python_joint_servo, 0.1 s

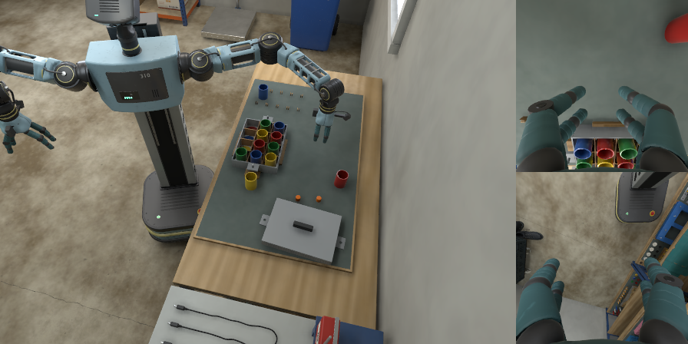R joints 48 111 -28 132 -64 97 119, 296 -369 232, 0 0 -100, 0 100 0, 112, tips 19 -66 131, 19 66 131, -19 66 131, -19 -66 131. L joints 60 104 -68 74 -81 86 -51, 290 679 117, 0 -1 -100, 93 -37 1, 43, tips 19 30 131, 19 -30 131, -19 -29 131, -19 29 131. Torso joints 690. Base. Camera 1207 276 1135, -60 10 -80, 15 99 1
right.servo_j([0.845, 1.945, -0.489, 2.297, -1.124, 1.686, 2.086])
right.gripper.move(0.112)
right.move_thumb(0.019, -0.066, 0.131)
right.move_index(0.019, 0.066, 0.131)
right.move_middle(-0.019, 0.066, 0.131)
right.move_ring(-0.019, -0.066, 0.131)
left.servo_j([1.053, 1.819, -1.185, 1.285, -1.408, 1.499, -0.897])
left.gripper.move(0.043)
left.move_thumb(0.019, 0.030, 0.131)
left.move_index(0.019, -0.030, 0.131)
left.move_middle(-0.019, -0.029, 0.131)
left.move_ring(-0.019, 0.029, 0.131)
torso.move(0.690)
base.move(0.000, 0.000, 0.000)

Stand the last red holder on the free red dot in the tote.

right.servo_j([0.844, 1.943, -0.487, 2.296, -1.126, 1.688, 2.087])
left.servo_j([1.048, 1.637, -1.099, 0.897, -1.513, 1.552, -1.113])
left.gripper.move(0.044)
left.move_middle(-0.019, -0.030, 0.131)
left.move_ring(-0.019, 0.030, 0.131)
